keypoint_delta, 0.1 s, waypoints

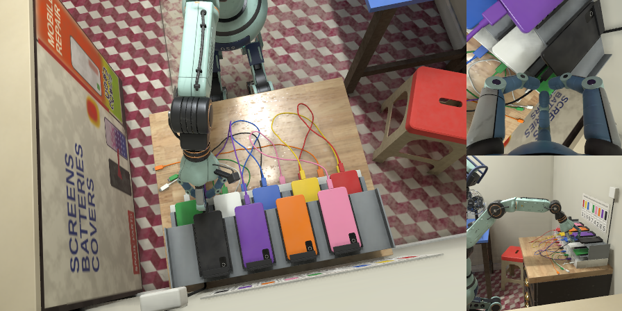R -140 906 152, -3 84 -53, -84 -31 -45, 16, tips 0 -16 132, 14 8 133, -14 8 132. Base. Camera 1054, -7 96 28, 100 7 0

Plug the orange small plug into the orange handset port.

R495470528489506510476506517t500500501i500500500m500501500 B500501500
